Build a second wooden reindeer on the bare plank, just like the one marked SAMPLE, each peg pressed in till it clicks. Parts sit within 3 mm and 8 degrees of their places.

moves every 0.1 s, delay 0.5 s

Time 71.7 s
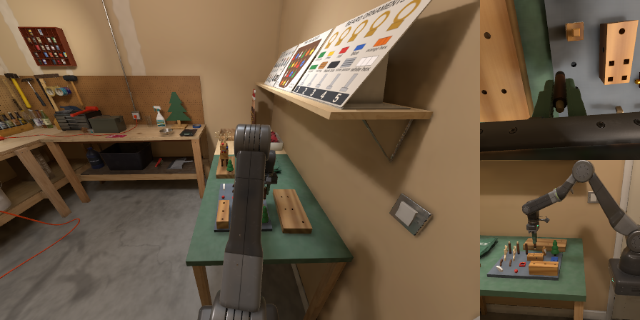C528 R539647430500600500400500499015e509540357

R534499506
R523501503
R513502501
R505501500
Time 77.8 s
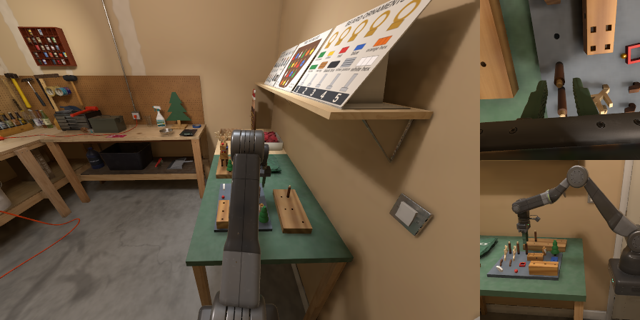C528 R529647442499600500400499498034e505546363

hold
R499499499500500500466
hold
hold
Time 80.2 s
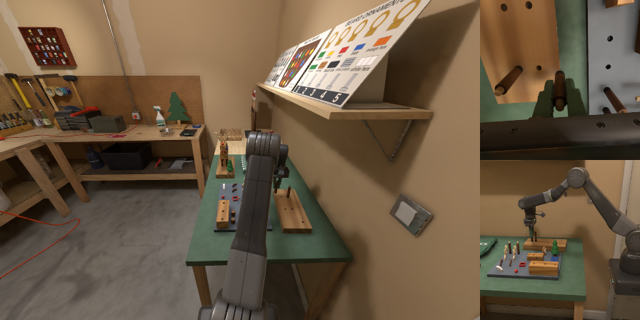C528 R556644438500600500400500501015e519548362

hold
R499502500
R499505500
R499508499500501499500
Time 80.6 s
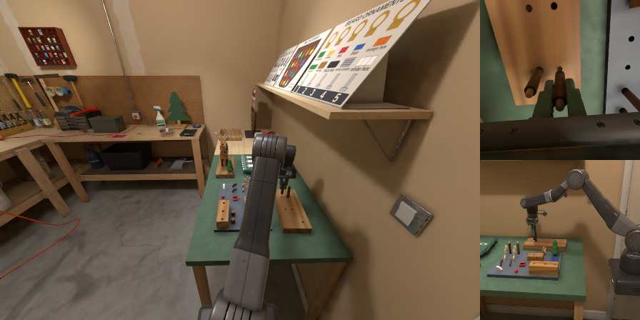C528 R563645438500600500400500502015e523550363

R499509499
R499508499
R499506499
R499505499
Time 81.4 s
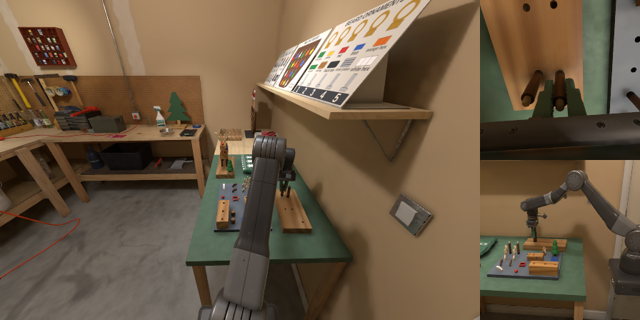C528 R564649438500600499400500503015e523551364

R499510499
hold
hold
R499504499
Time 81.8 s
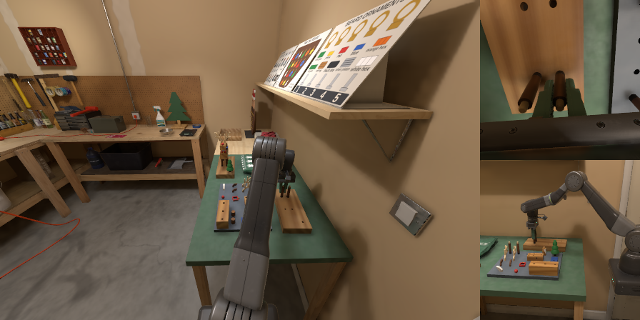C528 R563652438501600500400501503015e523552365

R499499499500500500510
R499498499500500500509
hold
hold
hold
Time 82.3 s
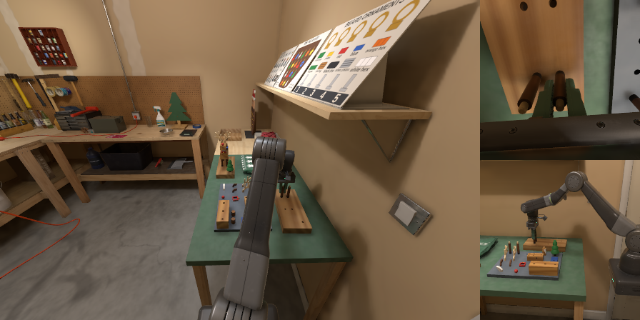C527 R564652438501600500400501503015e523552366

hold
hold
hold
R500492499
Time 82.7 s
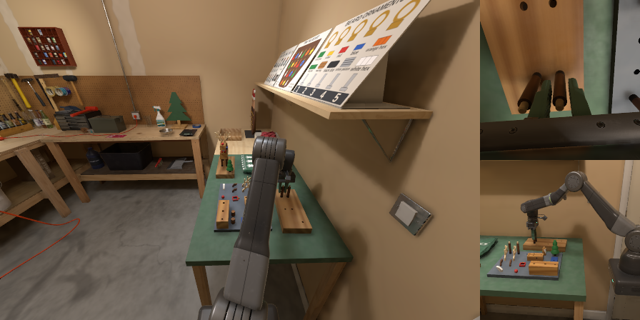C528 R563652438500600500400500503025e523552365

R500483499
R499470499
R497459500
R491452503500499500500
R482453508
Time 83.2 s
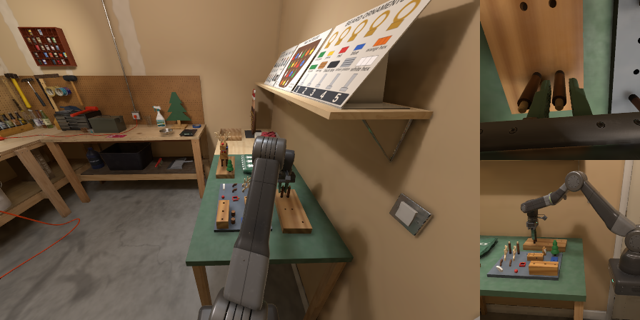C528 R563651438500600500400500503024e523552365

R469470515500499500500
R457490521500499500510
R453508523500498500500
R454518523
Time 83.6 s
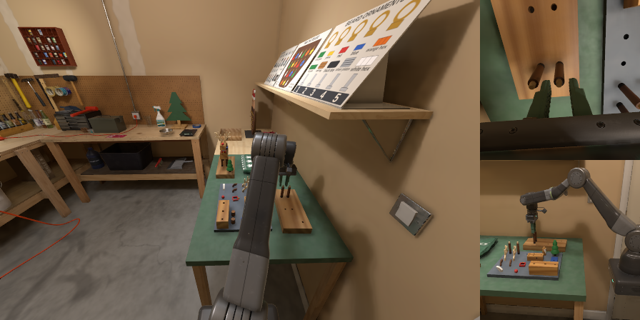C528 R563637438500600500400500503024e522548362

R459522520500499501500
R464520518
R475516512501499500500
R485511506501499500500
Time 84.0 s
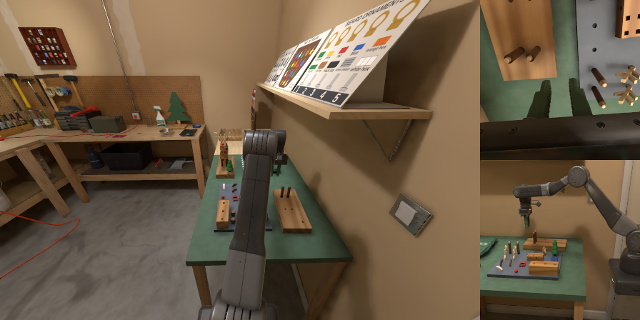C528 R548627446500600500400500501024e515546362

R494505501
R498501500
hold
hold
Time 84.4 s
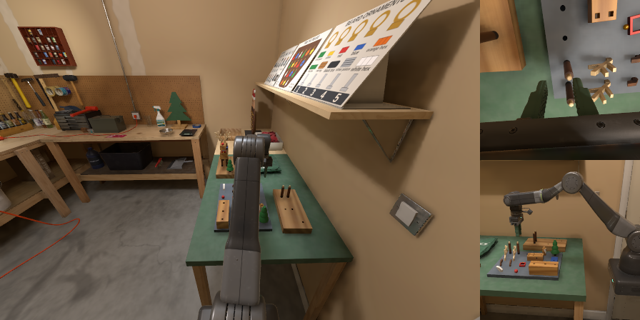C528 R531637455500600500400500499034e506553369

R500503499
R500509499
R500519499
R500527499
R500530499
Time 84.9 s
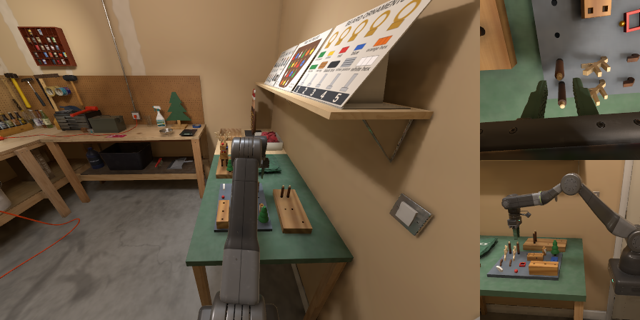C528 R529639456500600500400500498034e505554370

R500528499
R500521499
R500513499
R500505499
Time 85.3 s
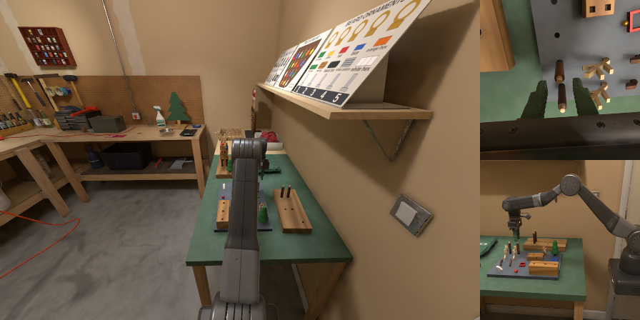C528 R529643456500600500400500498034e505555371

hold
hold
R499499499500500500466
hold
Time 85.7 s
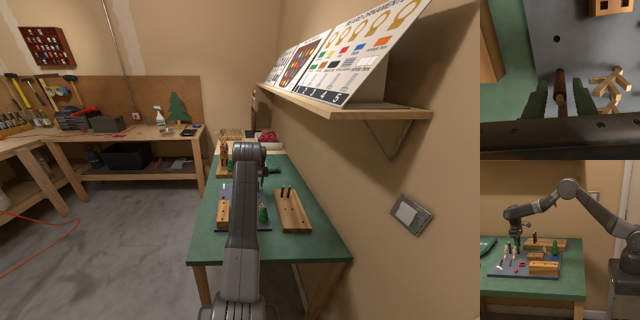C528 R529655456500600500400500498034e506560374

hold
hold
hold
hold
hold
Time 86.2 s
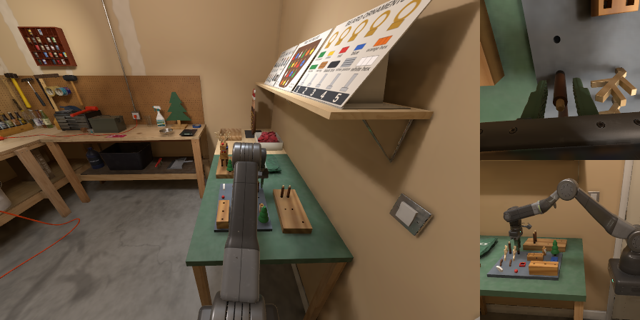C528 R529657456500600500400500498034e506560374

hold
R500494499
R501488498
R507481492
R514477485
R524480475500501500500
R532486468
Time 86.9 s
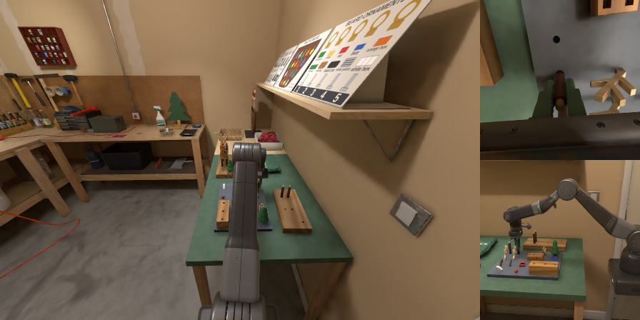C528 R529657456500600500400500498015e506560374

R536490464500501500500
R536493463
R536495463499501500500
R536496463
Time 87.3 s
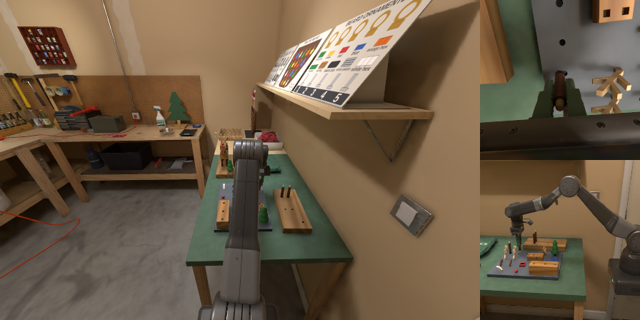C528 R532650453500600500400500499015e507555371

R536496463500501499500
R535496464500501499500
R532498467500501500500
R528500471
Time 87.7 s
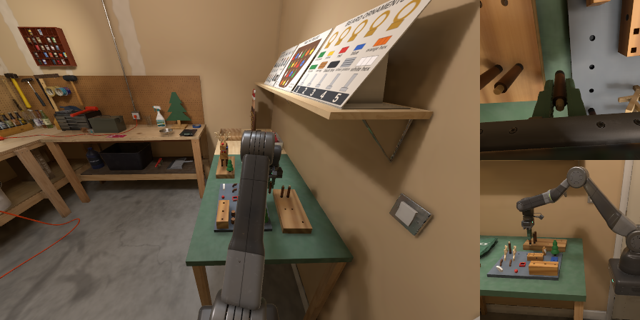C528 R549645436500600500400500500015e516544359

R520501479
R511502487
R504501494
hold
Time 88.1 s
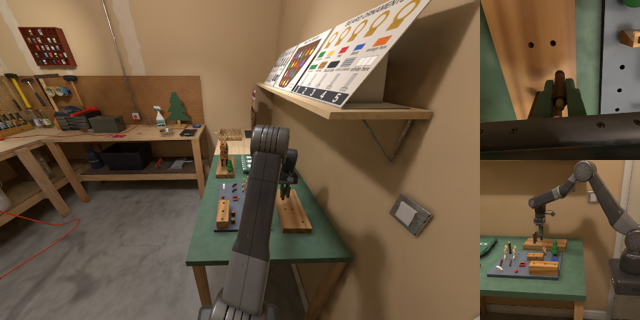C528 R563644422500600500400500501015e521539353

hold
R499502499500501500500
R499505499
R499508499
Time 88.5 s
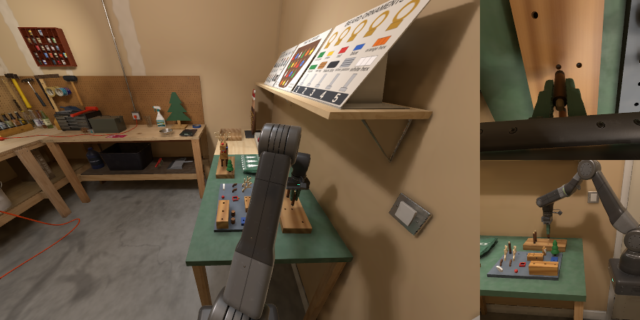C528 R572645413499600500400499502015e526538349

R499509499500500499500
R499508499
R499506499
R499505499
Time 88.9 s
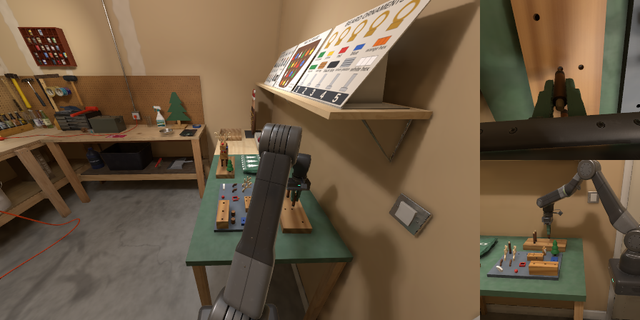C528 R572646413500600500400500503015e526538349

R499506499
R499506499
R499506499
R499507499
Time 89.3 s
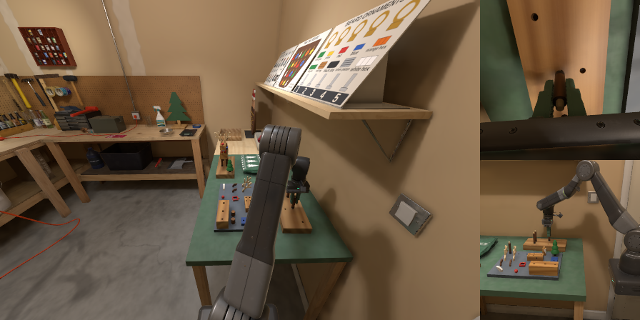C528 R572650413500600500400500503015e527539351

R499509499
R499509499
hold
hold
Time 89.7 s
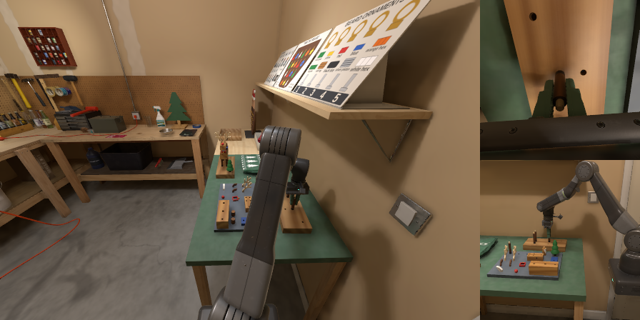C527 R572652413500600500400500503015e527540352

R499504499
R499500499500500500510
R499499499500500500509
R499498499
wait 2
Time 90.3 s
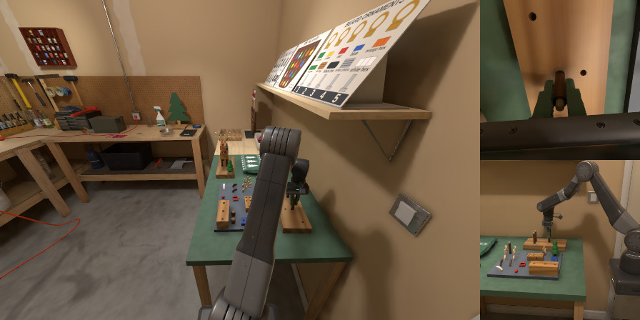C527 R573652413500600500400500503015e528540352

hold
hold
hold
R499493499
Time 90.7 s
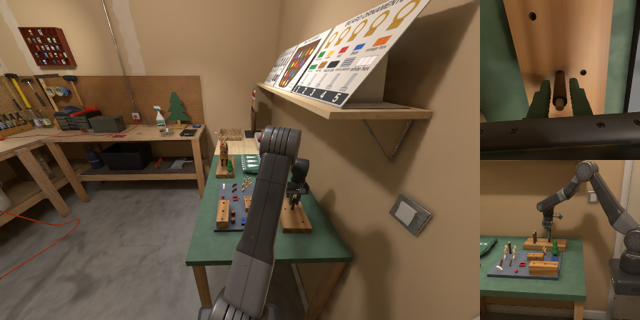C528 R572652413500600500400500503025e527540351

R499485499
R499473499
R499462500
R496455504
R491456510501500500500
R480470523502500500500
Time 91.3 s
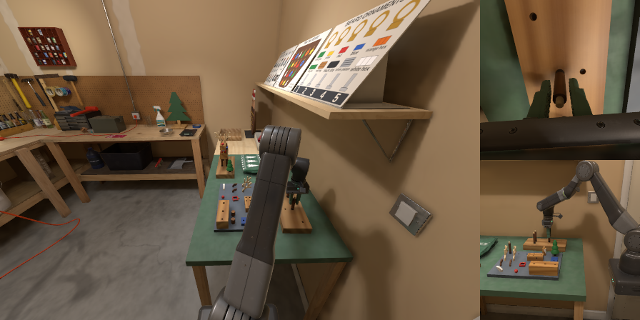C528 R572650412500600500400500503024e527540351

R471487535503499500510
R467500541503499500500
R467505541503499500500
R468507540503499500500
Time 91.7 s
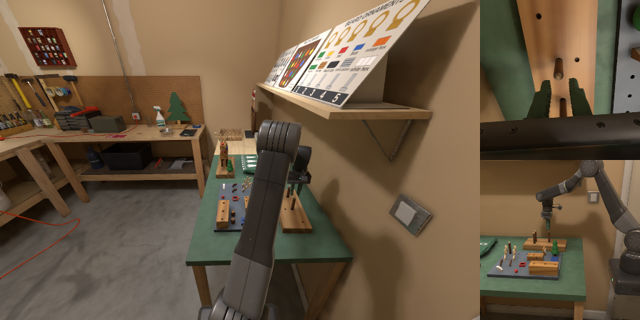C528 R571633414500600500400500503024e524535346

R468508540503499500500
R467508540504499501500
R467507540504499501500
R468507540504499500500
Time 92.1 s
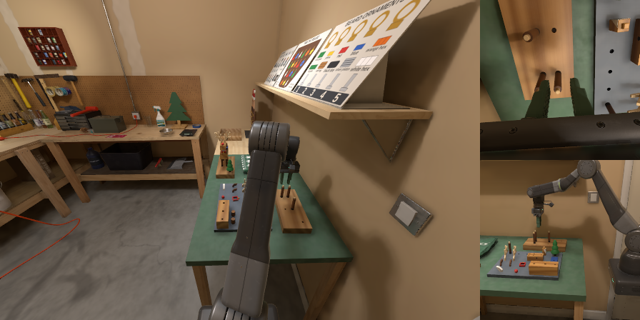C528 R560629430500600504400500502034e519536350

R468508540503499500500
R471508537503499500500
R475508532503499500500
R482507521
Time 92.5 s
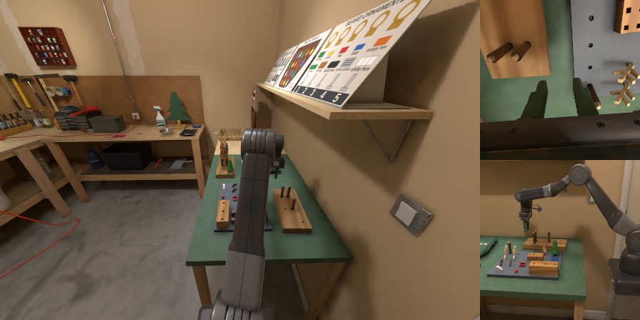C528 R546632448500600508400500500034e514544360

R490506511
R496503504501500500500
hold
hold
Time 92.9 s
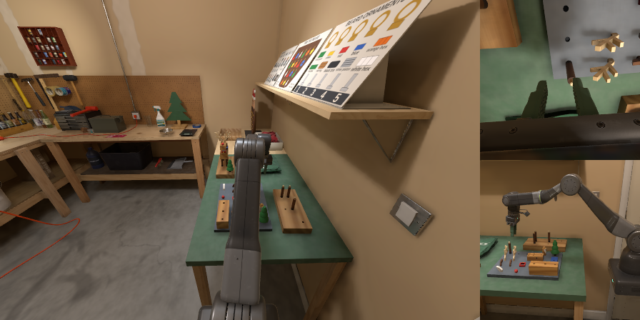C528 R533636465500599512400500499034e508555370

hold
hold
hold
hold
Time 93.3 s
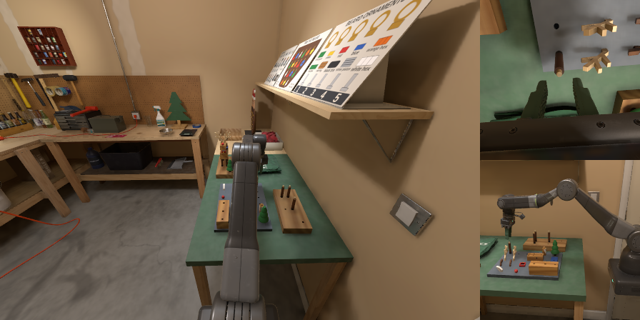C528 R529638470500599513400500498034e505561375

hold
R500504499
R500510499
R500519498
R500526498501500500500
R500530499
R500528499
R500521499
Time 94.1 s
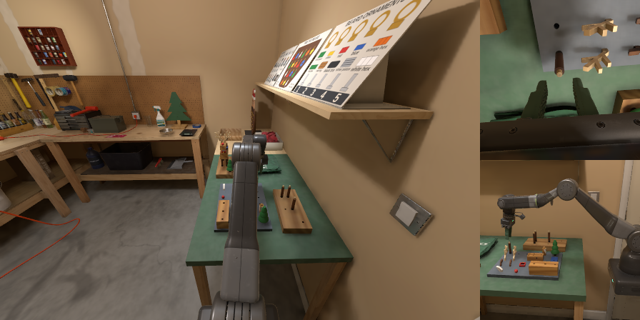C528 R529639470500599514400500498034e505561375

R500513499
R500505499
hold
hold
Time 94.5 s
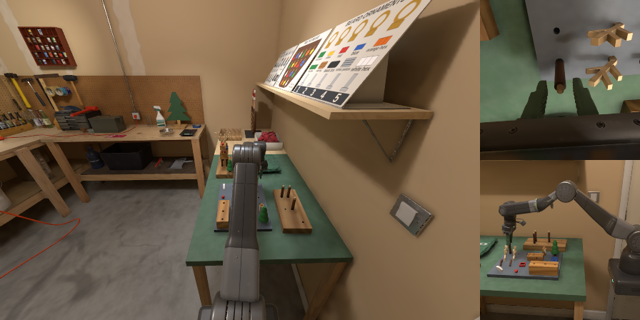C528 R529652470500599514400500498034e506565377

R499499499500500500466
hold
hold
hold
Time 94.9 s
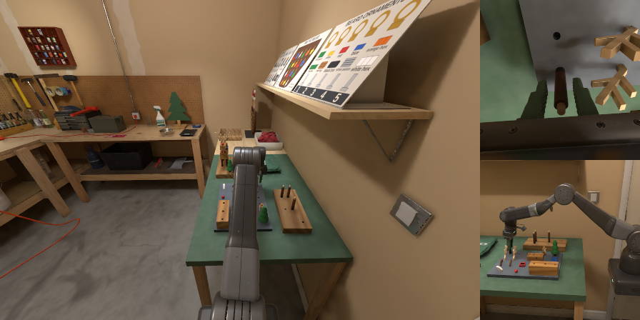C528 R529657470500599514400500498034e506566378

hold
hold
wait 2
R500493499
R501487497
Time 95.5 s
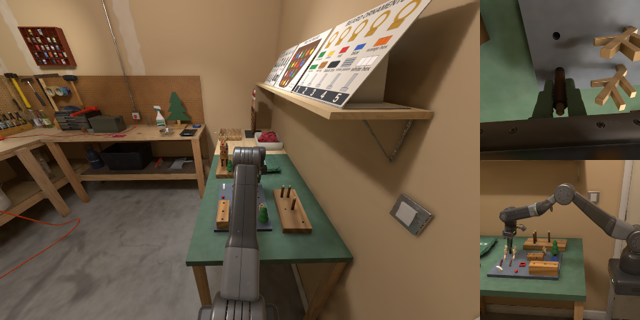C528 R529657470500599514400500498015e506566378

R506480488
R513477478500501500500
R520480466
R525487458
R527491454499501500500
R528493453
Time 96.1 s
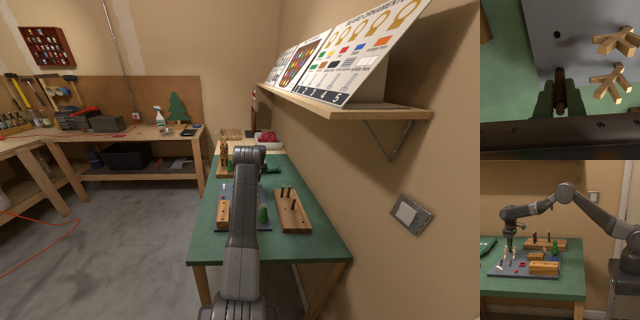C528 R530652468500599514400500498015e506562375

R527495453500501500500
R527496453
R528497453
R528497453499501500500
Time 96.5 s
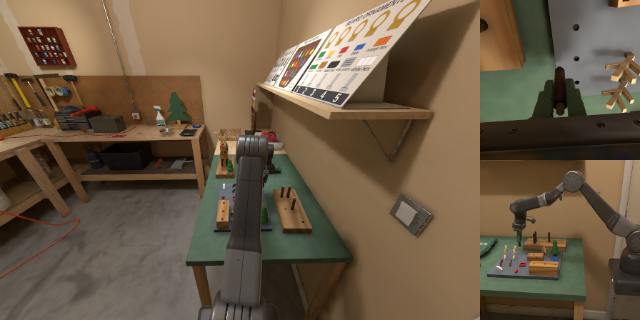C528 R540646451500599515400500500015e511548364

R525498456
R522499462
R516501473
R509503483500501499500
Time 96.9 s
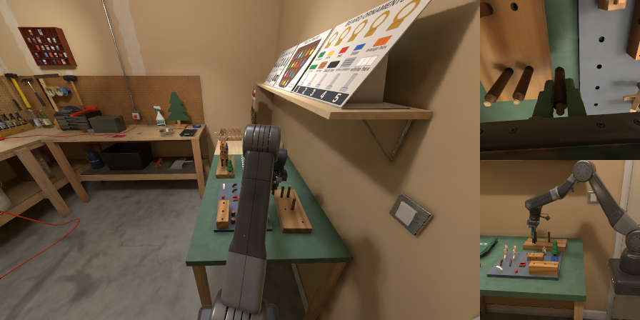C528 R551644434500599515400500501015e515540355

R503502492
hold
hold
hold
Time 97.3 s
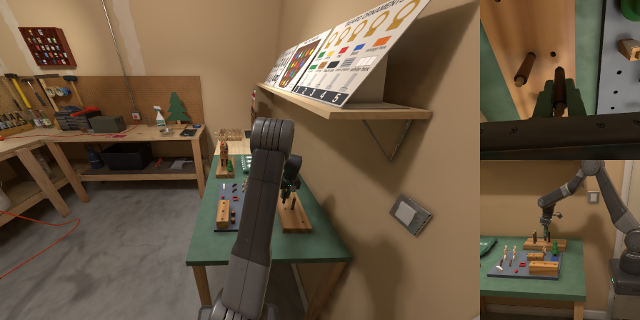C527 R561644416500599514400499502015e520533345

hold
hold
hold
R498499500
hold
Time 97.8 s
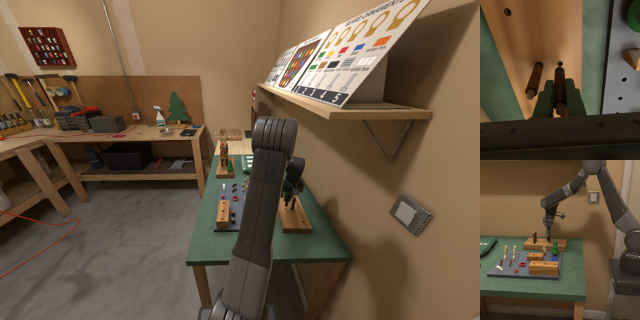C528 R563645413500599514400500502015e521532343

R499499499
hold
R500500499
R499503499
R499506499
R499508499499499500500
R500508499
R500507499500500500500
R499506498
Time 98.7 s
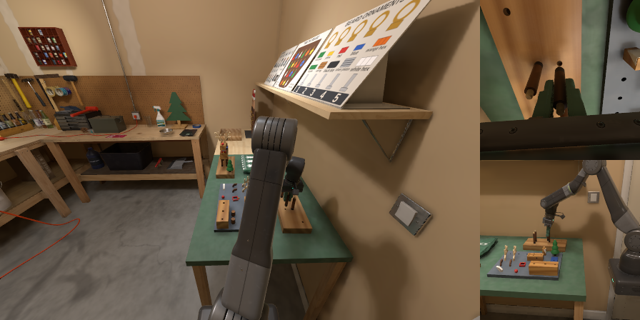C528 R563645413500599514400500502015e521532343

R499506498
R499507499
R499506499
R499506499
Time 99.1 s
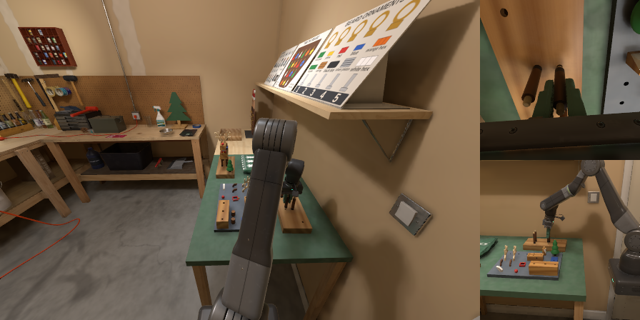C528 R563649413500599513400500502015e521533345

R499509499
hold
R499510499
hold
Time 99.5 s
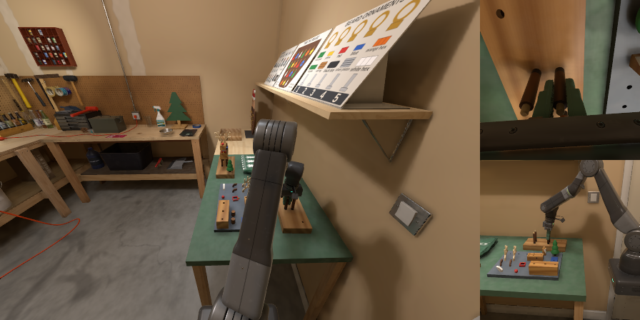C528 R563652413500599514400500502015e522534346

hold
R499504499
R499499499500500500510
R499498499500500500509
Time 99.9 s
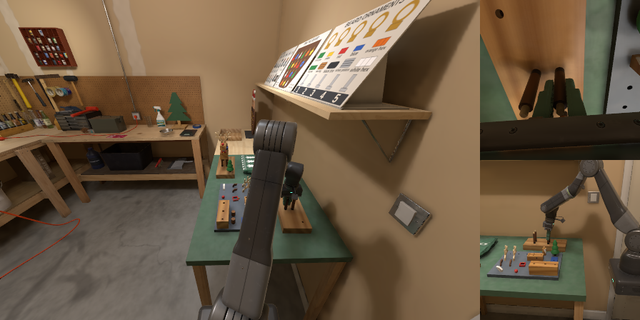C527 R563652414500599514400500502015e522535347

hold
hold
hold
hold
hold
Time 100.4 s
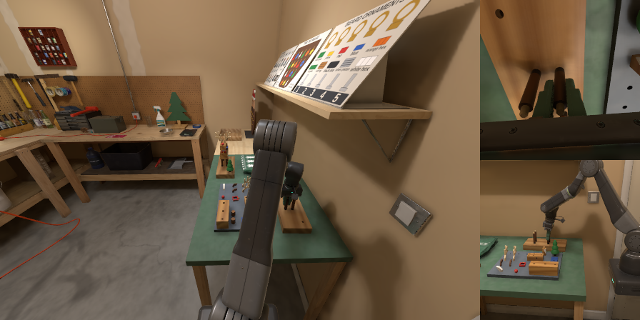C528 R563652413500599514400500502015e522534346

hold
R500493499
R500484499
R499471499
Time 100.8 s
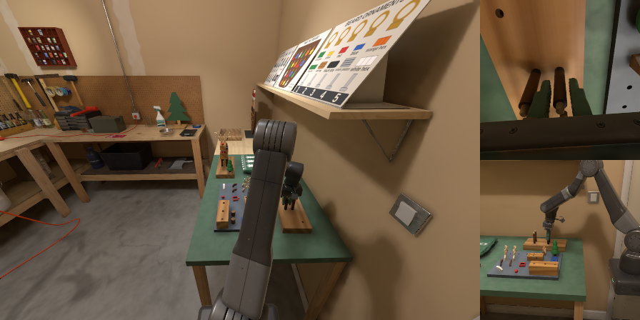C528 R563652413500599514400500502024e522534346

R497461499
R488455498499500500500
R477456496
R464468495498499500500
R453483494497499500540
